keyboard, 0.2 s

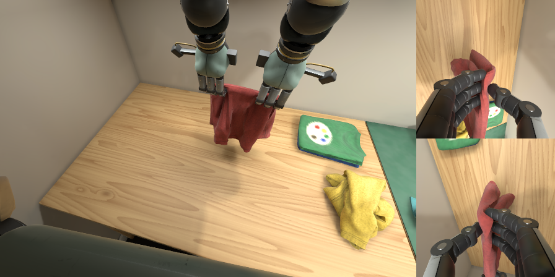R 161 305 377, 3 95 30, -33 29 -90, 5, tips 0 -11 144, 23 9 145, 0 12 147, -23 10 146. L 26 304 428, 13 93 34, 31 -37 87, 6, tips 0 12 144, 23 -8 146, 0 -12 147, -23 -10 146. Base. Head 10 52. Camera 600, 0 79 61, 100 0 0

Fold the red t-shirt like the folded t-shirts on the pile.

R> a4 f1 s18 k2 q1 j1 x5 L> a5 f2 s19 k2 x6
